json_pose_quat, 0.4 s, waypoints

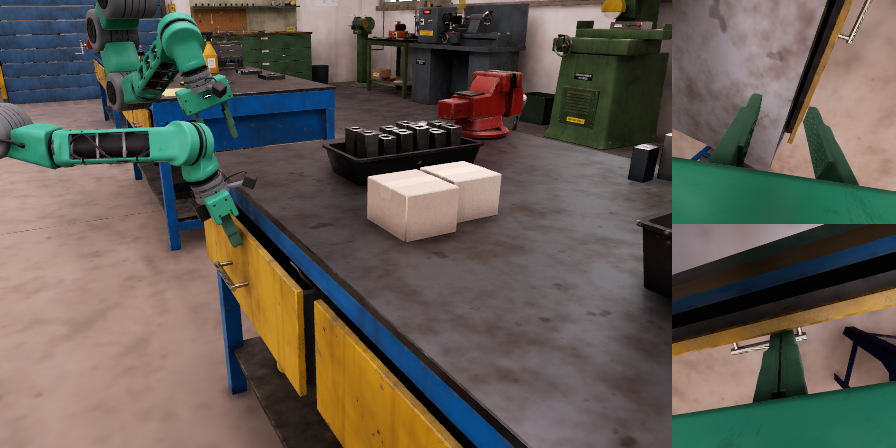R 468 128 156, 15 30 -94, 90 -43 0, 0. L 300 248 338, 12 27 -95, -39 -87 -30, 50. Base. Camera 1286 -553 603, -59 72 -36, 78 63 -1
{"right": {"position": [0.468, 0.128, 0.156], "rotation": [0.090, -0.832, -0.527, -0.146], "gripper": 0.000}, "left": {"position": [0.300, 0.248, 0.338], "rotation": [0.148, -0.966, 0.209, -0.031], "gripper": 0.050}, "base": [0.000, 0.000, 0.000]}

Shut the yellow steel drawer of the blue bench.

{"right": {"position": [0.471, 0.133, 0.157], "rotation": [0.091, -0.832, -0.527, -0.147]}, "left": {"position": [0.301, 0.249, 0.338]}}
